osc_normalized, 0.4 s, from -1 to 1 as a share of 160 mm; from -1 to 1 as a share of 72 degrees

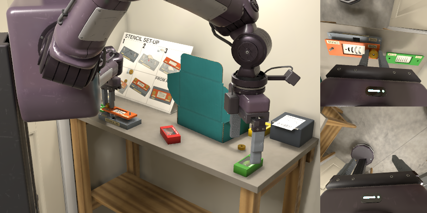R 419 -293 321, 0 0 -100, 0 -100 0, 110. L 200 645 61, 0 0 -100, -62 78 0, 27. Base. Camera 91 -1088 753, 17 91 -38, 98 -19 -1

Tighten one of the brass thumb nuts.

[0.000, 0.000, 0.000, 0.000, 0.000, 0.000, -1.00, -0.001, 0.000, 0.000, -0.001, 0.002, -0.692, 0.69, 0.000, 0.000, 0.000]
